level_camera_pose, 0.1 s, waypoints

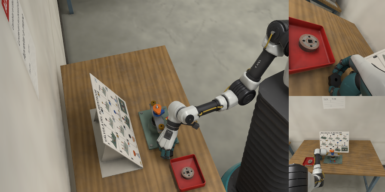R 36 1545 1019, -1 100 0, -52 0 -85, 30, tips 15 24 124, 24 69 125, 6 69 126, -10 40 64, -21 39 58. Base. Camera 1562, -4 74 67, 100 5 0
R509886505499600500448500415030t500500500i500500500m500500500r500500500l500500500 B500500500

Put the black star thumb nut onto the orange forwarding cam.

R509871505500600500458500409014t502533488i498481494m500482493r500500494l501501495 B500501500
